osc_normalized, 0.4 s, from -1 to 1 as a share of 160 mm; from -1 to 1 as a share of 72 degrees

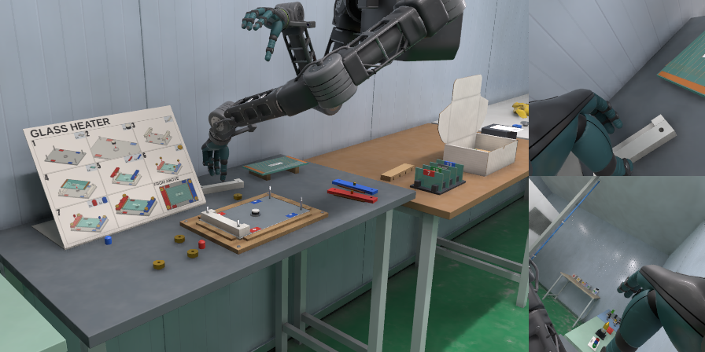R 420 41 449, 46 54 -70, 44 54 71, 96, tips 15 -12 123, 21 106 124, 4 106 125, -13 107 122. L 524 -89 52, 0 0 -100, -24 97 0, 47, tips 15 -16 125, 24 -78 125, 6 -78 125, -10 -40 66. Base. Camera 746 1420 546, -22 -92 -31, -97 24 0

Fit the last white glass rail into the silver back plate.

[0.000, 0.000, 0.000, 0.000, 0.000, 0.000, -1.00, 0.000, 0.000, 0.000, 0.000, 0.000, 0.000, 0.000, 0.000, 0.000, 0.000, 0.000, 0.000, -0.009, -0.013, -0.196, 0.000, 0.000, 0.000, 0.02, 0.000, 0.000, 0.000, 0.000, 0.000, 0.000, 0.000, 0.000, 0.000, 0.000, 0.000, 0.000, 0.000, 0.000, 0.000]
